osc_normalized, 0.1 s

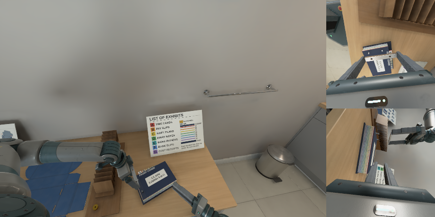R 455 85 102, 34 94 -5, 2 5 100, 24. L 409 308 145, 17 -16 -97, 68 74 0, 119. Base. Camera 137 33 852, 75 29 -59, 36 -93 0

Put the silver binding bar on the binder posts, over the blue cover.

[0.000, 0.000, 0.000, 0.000, 0.000, 0.000, 0.62, -0.002, -0.024, -0.058, 0.000, 0.000, 0.000, -0.77, 0.000, 0.000, 0.000]
